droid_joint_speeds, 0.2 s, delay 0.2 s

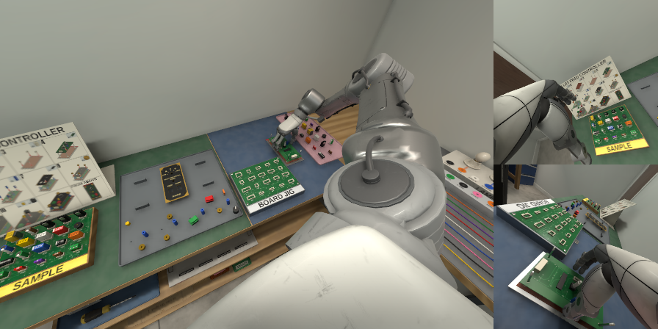R joints 62 81 -122 57 1 65 45, 506 -612 36, 0 1 -100, 25 97 1, 72, tips 11 7 134, 26 95 136, 7 96 135, -11 44 68. L joints 52 73 -16 126 74 -100 54, 579 344 418, 0 0 -100, -100 0 0, 104, tips 9 10 133, 25 -112 135, 6 -113 135, -11 -113 131. Torso joints 819. Base. Head -39 48. Camera 116 -51 635, 51 -42 -75, -63 -77 0

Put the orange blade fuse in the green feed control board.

[0.05, 0.05, 0.00, 0.06, -0.05, 0.00, 0.04, 0.26, 0.000, 0.000, 0.000, 0.000, 0.000, 0.000, 0.000, 0.000, 0.000, 0.000, 0.000, 0.000, 0.00, 0.00, 0.00, 0.00, 0.00, 0.00, 0.00, 0.00, 0.000, 0.000, 0.000, 0.000, 0.000, 0.000, 0.000, 0.000, 0.000, 0.000, 0.000, 0.000, 0.000, 0.000, 0.000, 0.00, 0.00, 0.00]
